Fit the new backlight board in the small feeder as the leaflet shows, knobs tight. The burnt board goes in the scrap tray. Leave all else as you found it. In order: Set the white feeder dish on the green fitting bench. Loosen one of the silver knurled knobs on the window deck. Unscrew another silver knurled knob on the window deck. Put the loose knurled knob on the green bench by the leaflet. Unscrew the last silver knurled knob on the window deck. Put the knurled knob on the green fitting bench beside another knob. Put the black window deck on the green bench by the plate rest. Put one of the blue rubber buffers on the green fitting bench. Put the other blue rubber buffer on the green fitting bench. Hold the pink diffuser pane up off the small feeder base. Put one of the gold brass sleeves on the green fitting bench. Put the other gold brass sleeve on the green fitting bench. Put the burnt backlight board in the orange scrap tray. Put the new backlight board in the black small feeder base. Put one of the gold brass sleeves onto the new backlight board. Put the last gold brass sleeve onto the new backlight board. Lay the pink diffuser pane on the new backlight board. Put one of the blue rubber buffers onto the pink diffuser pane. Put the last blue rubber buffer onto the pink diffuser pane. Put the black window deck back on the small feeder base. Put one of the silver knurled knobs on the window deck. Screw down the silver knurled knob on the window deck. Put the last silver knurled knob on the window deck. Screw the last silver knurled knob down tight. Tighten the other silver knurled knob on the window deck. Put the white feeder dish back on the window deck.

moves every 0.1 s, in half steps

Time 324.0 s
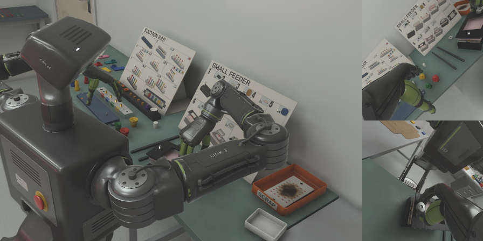C530 R512667472500600499416500446020t515529624i524564625m506565625r490540563l479540557e547615419 L432653539500600500408500462096t515509624i521397625m504398625r488397622l472398604e338623513

R501496497500586500500t502522493i498487496m500489496r500500497
R501496497503592501500r500500497l500500498
R502498499503592501500t503523492r500500497l500500498e524490417
R502498499501592502500t503524491i498486495m499488495r500500497l500500498
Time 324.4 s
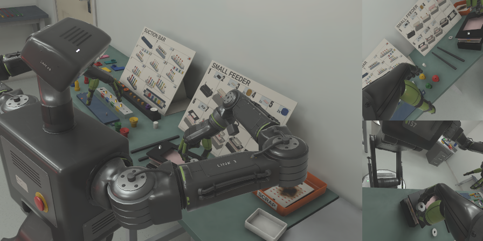C530 R512668472500600500401500511020t515530624i524564625m507565625r490540560l479540554e553614403 L432652539500600500408500462096t515509624i521397625m504398625r488397622l472398604e338624513

R502496499500592500500l500501498
R502498499500592500500t503523492i498487496r500501498l500501498e506472426
R502498499500592500500t503522493
R503498501503584501500t503520493i498488496m500490496r500501499l500501499
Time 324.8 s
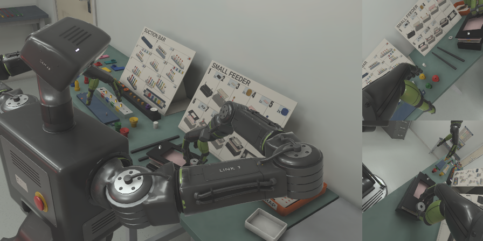C530 R512667472500600499424501565020t515530624i524564625m506565625r490540558l479541552e554608388 L432652539500600500408500462096t515509624i521397625m504398625r488397622l472398604e338623513

R503498501502576499500t503519493r499501499l500501499e487446468
R503498501500570500500t503518494i498489497m500492497
R503498501500566500500t502517495i498490497r500501499
R502498499500562500500t502517495r500502499e489472502
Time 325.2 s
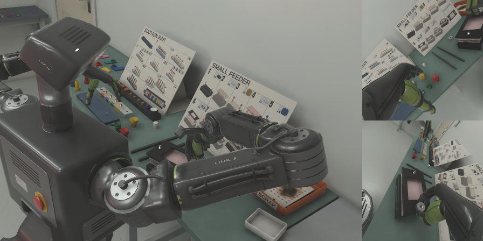C530 R511667472500600500473500596020t515529624i525564625m506565625r490542557l478542551e551597383 L431652539500600500408500462096t515509624i521397625m504398625r488397622l472398604e338623513

R502500499500566500500t502516495e503506508
R502500499500574500500t502514496i498492497m499494498e510528520
R504498500500580500500t502511497i498493498m499495498
R504498500500586500500t503514496i498491498m500493498
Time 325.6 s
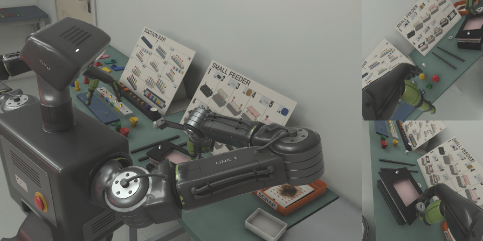C530 R511667472500600500527500596020t516529624i525564625m506564624r490543556l478542551e552599387 L432652539500600500408500461096t515509624i521397625m504398625r488397622l472398604e338623513

R503500501500592500500t502519494i497489497m500492497
R502500499500594500500t502522493i497487496m500492497
R503500498500594500500t502521493i497489496e466474596
R503500498499594498500t502519494m500493497
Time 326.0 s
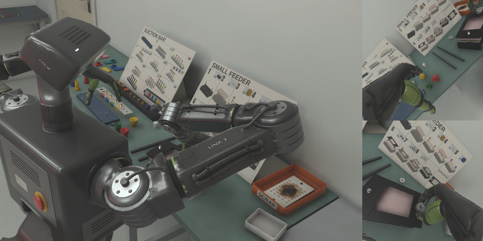C530 R511667472499600501577500564020t515529624i524563625m506564624r490543556l478542551e547595406 L431652539500600500408500461096t515509624i521397625m504398625r488397622l472398604e338623513

R503500498497594499500t502518495i498490497m500494498
R503500498498594501500t502518495i499491497e460498579
R502500496498592501500t502517494m500495498e452480567
R502500496498592501500t503517495i498492498e443462556
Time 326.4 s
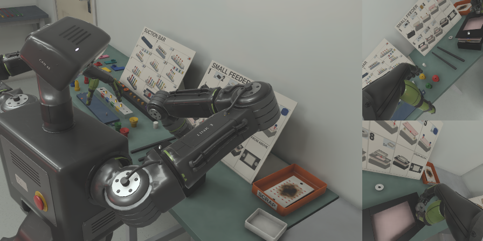C530 R512667472500600501600500493020t514528624i525563625m506564624r490543556l478542551e538593422 L432652539500600500408500462096t515509624i521397625m504398625r488397622l472398604e338623513

R502500496498594501500t503516495i498493498e447468547
R502498496498594501500t503518495i498492498
R501498497498584501500i498492497e474500530
R501500497498552501500
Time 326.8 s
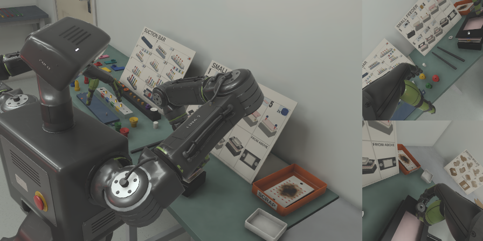C530 R512667472501600500577499436020t514529624i524563625m506564624r490543556l478542551e530589431 L432652539500600500408500462096t515509624i521397625m504398625r488397622l472398604e338623513

hold
hold
R502498496501498502500t504519494i498491497m500493498
R502498496501486502500t502509498i499495499m500497499
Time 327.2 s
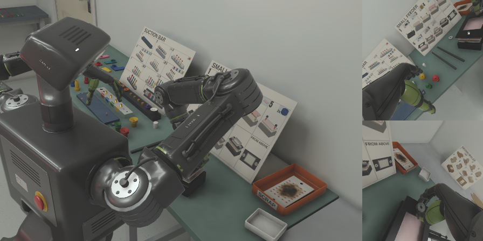C530 R512667472500600500575500434020t514529624i523563625m506564625r490543556l478542551e529589431 L432652539500600500408500462096t515509624i521397625m504398625r488397622l472398604e338623513

R501498497500468500500t500499500i500501500m500501500
R501498497500436500500t499498500i500502500m500503500e505482481
R501500497500404500500t499496500i500504500m500505500
R501500494500390500500i500504500m500504500
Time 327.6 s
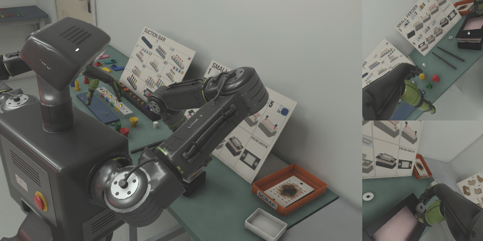C530 R512667472501600499599499483028t514525624i524566625m506568625r490543556l478542551e531587427 L432652539500600500408500462096t515509624i521397625m504398625r488397622l472398604e338623513

R500498496501386502500m500502500e539488434
R501498497501386502500i500503500
R501498497502388499500t500499500m500501500r500498503l500499501e549506408
R499498498502388499500r500497504l501498505
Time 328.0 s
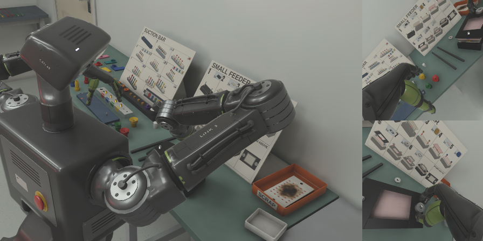C530 R512667472500600500578500562032t514523624i524570625m506570625r490542558l478541552e541586410 L432652539500600500408500462096t515509624i521397625m504398625r488397622l472398604e338623513

R499498498501388502500t501499500i500501500r500498506l500499504e547528389
R501498497501398502500m501501501l500499503
R501496497503408501500r500500502l500500502e520518417
R502498499501418502500r500500502e506504442
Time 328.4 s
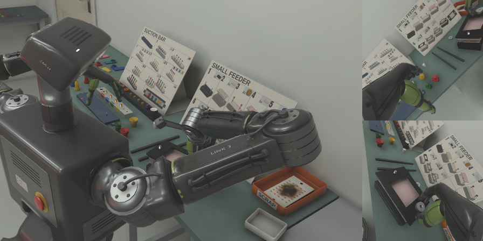C530 R511667472501600500516500599033t515523624i524571625m506571626r490540562l478540556e548591390 L432652539500600500408500462096t515509624i521397625m504398625r488397622l472398604e338623513

R502498499501428502500r500500502l500500502
R503496501501436502500r500500502
R503496501503440501500r500500502l500500502e514532484
R503498501503438501500r500500502e526566489
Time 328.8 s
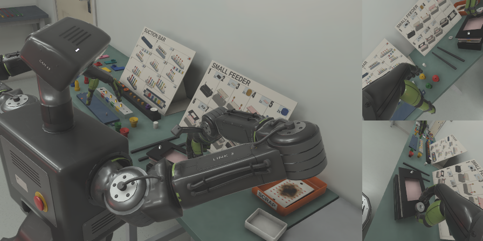C530 R511667472500600500469500595033t515523624i524571625m507571626r490540565l478540558e549594384 L432652539500600500408500462096t515509624i521397625m504398625r488397622l472398604e338623513

R502500499500434500500l501500501
R502500496500432500500
R501498497500428500500l501499501
R499498498500416500500
